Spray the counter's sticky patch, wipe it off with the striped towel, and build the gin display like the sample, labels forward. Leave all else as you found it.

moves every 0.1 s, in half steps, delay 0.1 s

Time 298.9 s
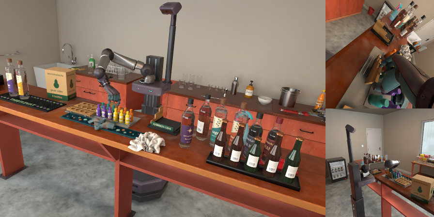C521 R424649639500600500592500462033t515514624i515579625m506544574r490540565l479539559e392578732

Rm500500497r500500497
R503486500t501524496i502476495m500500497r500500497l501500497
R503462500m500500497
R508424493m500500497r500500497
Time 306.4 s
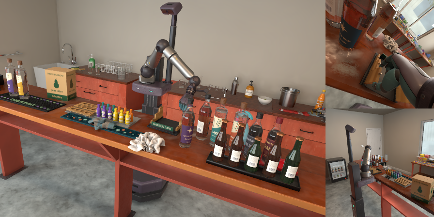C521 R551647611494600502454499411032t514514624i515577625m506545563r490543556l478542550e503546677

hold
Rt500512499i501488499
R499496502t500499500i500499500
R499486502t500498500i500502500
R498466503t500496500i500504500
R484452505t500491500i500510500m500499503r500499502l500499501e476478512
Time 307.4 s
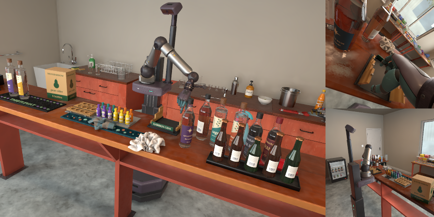C521 R543639612494600502454499411048t515504624i515588626m506544569r490540560l479540555e494538682

R332474523m500499504r500500502l500500502
R326478524500498497500t500501500m500500503r500500502l500500502e413444570
R326480524r500500502e421452571
R326484524501498498500m500500501r500500502
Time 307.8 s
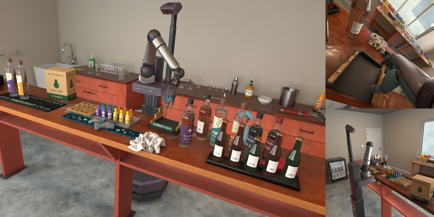C521 R516635615496600502455499411046t515505624i515588626m506544574r490540563l478539558e480528694

R326486524500498500500r500500502l500500501
R326490524498498499500r500500502
R325494522498498499500
R326496524
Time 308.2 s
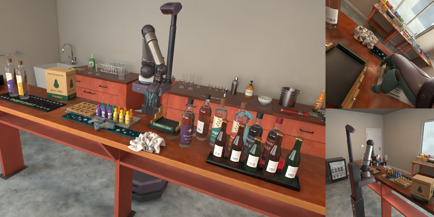C521 R487633618496600501456500410046t515505624i515588626m506544574r490540565l478539559e471522705

R325498522
R326498524498498499500
R325498522
R323498524498498499500
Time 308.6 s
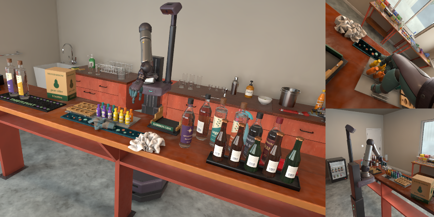C521 R459633621497600501457500410045t515505624i515588626m506544574r490540566l478539559e465521712

R323498524e424508519
R323500524498498499500
R325502522
R323506524498498499500
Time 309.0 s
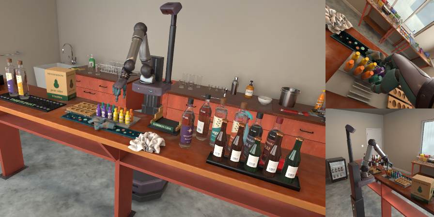C521 R431633624498600501458500409045t515505624i515588626m506544574r490540566l478539559e451523715

R323512524
R325522525498498499500
R328534525
R333548524
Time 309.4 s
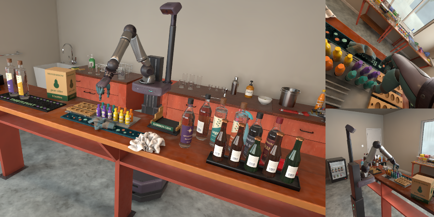C521 R402636628499600500458500409045t515505624i515588626m506544574r490540566l478539559e429531721

R340564522e369598533
R354574519500498500500e381606530
R370576518
R399568515
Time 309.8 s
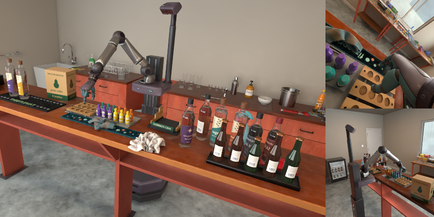C521 R376647631500600500459500409045t515505624i515588626m506544574r490540566l478539559e409547726

R436556510
R468542506
hold
hold
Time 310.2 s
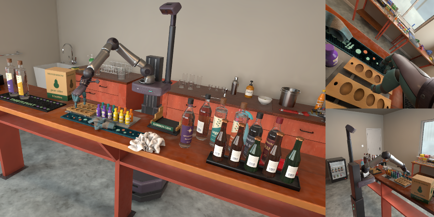C521 R365656632500600500460500409045t515505624i515588626m506544574r490540566l478539559e403556726

hold
R502498501498500499500
R502498501
hold
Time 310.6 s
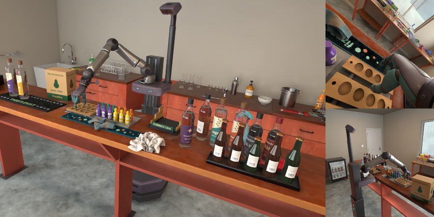C521 R365656632500600500460500409045t515505624i515588626m506544574r490540566l478539559e403556727

hold
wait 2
R506498499
R508498499
hold
